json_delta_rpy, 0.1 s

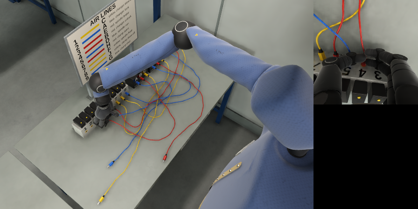R 853 -18 889, 14 -3 -99, -13 99 -5, 0, tips 0 -10 158, 15 6 159, -15 10 161. Base. Camera 125 410 2230, 36 -42 -83, -76 -65 0

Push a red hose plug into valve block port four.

{"arm": {"grip": 0.02, "thumb": {"thumb_x": 0.0, "thumb_y": -8.9, "thumb_z": 3.0}, "index": {"index_x": 0.0, "index_y": 10.0, "index_z": 1.0}, "middle": {"middle_x": 0.0, "middle_y": 10.0, "middle_z": 1.0}}}
